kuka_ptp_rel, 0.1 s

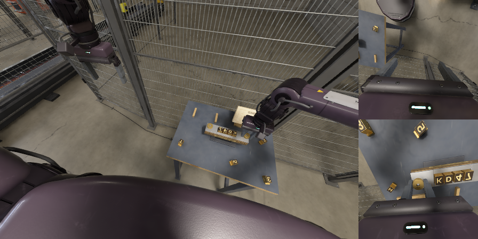R joints 99 54 -111 105 -75 1 151, 460 -265 88, 0 -1 -100, 21 98 -1, 27. L joints -21 137 27 99 -79 42 123, 461 354 337, 0 0 -100, 0 100 0, 110. Torso joints 774. Base. Camera 126 13 624, 56 11 -82, 19 -98 0

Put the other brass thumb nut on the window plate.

R: PTP_REL {A1 -0.24, A2 0.10, A3 0.33, A4 0.04, A5 -0.15, A6 -0.13, A7 2.20}
R: GRIP(39.0)
L: PTP_REL {A1 0.05, A2 -0.02, A3 0.00, A4 0.05, A5 -0.02, A6 -0.01, A7 0.02}
